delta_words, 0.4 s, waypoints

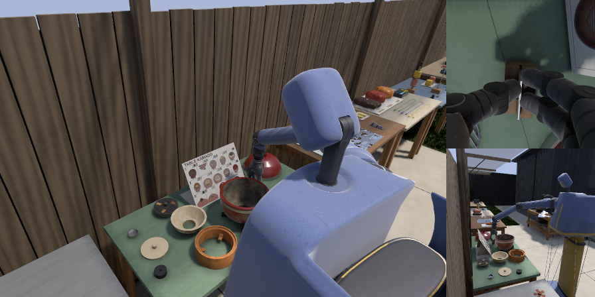R 243 1150 1494, -2 100 5, -43 -5 90, 0, tips 0 -11 176, 15 10 178, -15 10 178. Base. Camera 1211, 2 51 86, 100 -3 0

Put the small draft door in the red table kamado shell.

R right 1 up 17 tipaway 0t500517492i500486494m500487494 B500500500
